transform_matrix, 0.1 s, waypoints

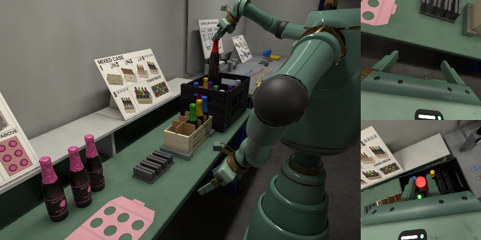R 559 -307 477, 64 -10 -77, -16 -99 -1, 30. L 280 369 84, 64 0 -77, 0 -100 0, 110. Base. Camera 42 994 610, 45 -79 -41, -87 -50 1
right matrix: 0.756 -0.156 0.636 0.559 -0.124 -0.988 -0.095 -0.307 0.643 -0.006 -0.766 0.477; gripper: 0.030
left matrix: 0.766 0.004 0.643 0.280 0.006 -1.000 -0.001 0.369 0.643 0.005 -0.766 0.084; gripper: 0.110
base: 0.000 0.000 0.000

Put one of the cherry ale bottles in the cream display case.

right matrix: 0.763 0.087 0.641 0.542 0.062 -0.996 0.061 -0.155 0.644 -0.006 -0.765 0.477; gripper: 0.001
left matrix: 0.763 0.004 0.647 0.280 0.007 -1.000 -0.002 0.369 0.647 0.006 -0.763 0.083
base: 0.000 0.000 -0.001
